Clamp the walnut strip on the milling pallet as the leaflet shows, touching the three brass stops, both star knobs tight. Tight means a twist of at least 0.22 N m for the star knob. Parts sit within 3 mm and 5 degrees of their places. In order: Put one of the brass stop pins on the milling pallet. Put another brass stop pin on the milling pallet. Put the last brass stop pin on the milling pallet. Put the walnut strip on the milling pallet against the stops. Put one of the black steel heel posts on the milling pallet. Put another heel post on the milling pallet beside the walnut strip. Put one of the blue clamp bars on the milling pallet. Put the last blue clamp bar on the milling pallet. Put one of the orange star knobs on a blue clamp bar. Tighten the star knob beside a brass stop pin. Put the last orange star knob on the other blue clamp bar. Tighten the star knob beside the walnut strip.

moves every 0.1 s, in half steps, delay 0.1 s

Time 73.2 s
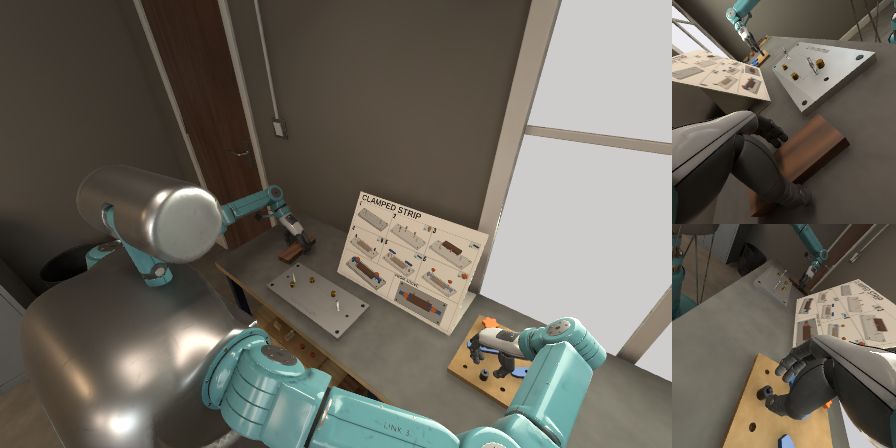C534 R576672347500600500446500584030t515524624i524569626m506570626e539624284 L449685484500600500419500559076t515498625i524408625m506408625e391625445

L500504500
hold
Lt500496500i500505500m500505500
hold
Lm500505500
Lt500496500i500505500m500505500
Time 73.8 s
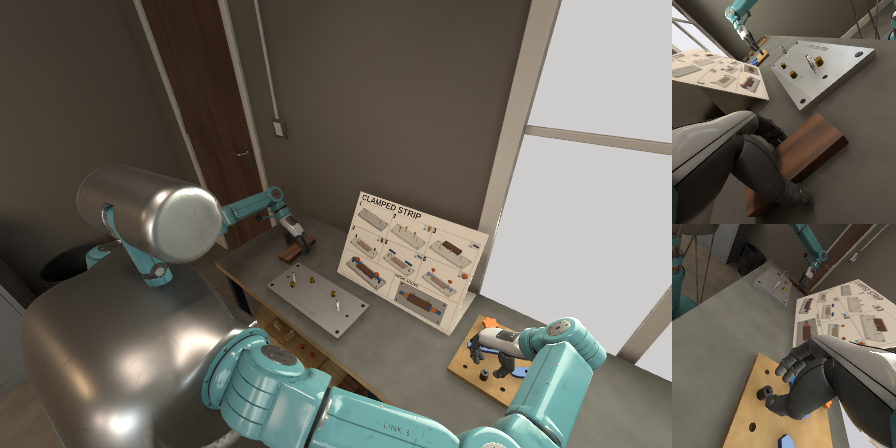C534 R576672347500600500446500584030t515524624i524569626m506570626e539624284 L449686483500600500419500559069t516495625i524412625m506412625e392626444

Li500505500m500505500
Lt500496500i500505500m500505500
Lt500496500i500505500m500505500
Li500505500m500505500
Lt500496500i500505500m500505500
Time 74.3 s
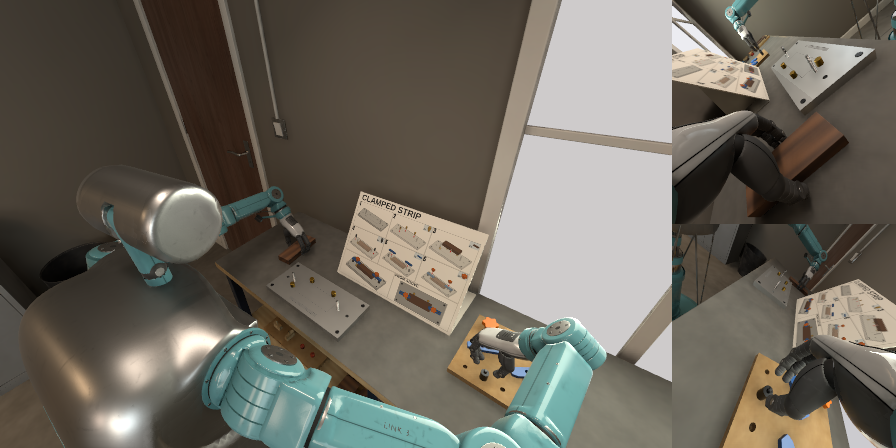C534 R576672347500600500446500584030t515524624i524569626m506570626e539624284 L449686483500600500419500559057t516491625i524418625m506419625e392626444

Lt500496500i500505500m500505500
Lt499500500i500501500m500501500
Lt500492499i500503499m500503499
Lt501484498i499506499m500506498
Lt501479498i499509499m500509498
L502494499t501481498m500509498
L502484499t501479497i499512499m500512498
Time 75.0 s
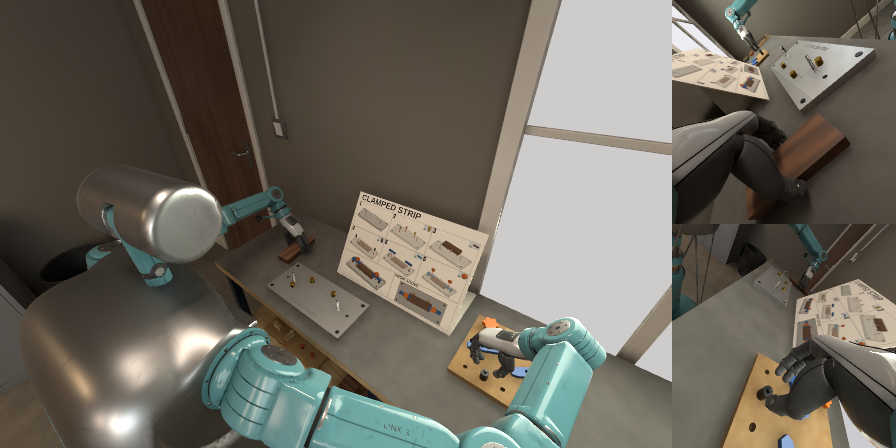C534 R576672347500600500446500584030t515524624i524569626m506570626e539624284 L449686483500600500419500559051t516488624i524422625m506422625e392626444

L509472495500494500500t501480497
L518468486500486500500
L529466474500478500500m500511497e452498511
L541466461500470500500e449498510
L546470454500464500500e454500508
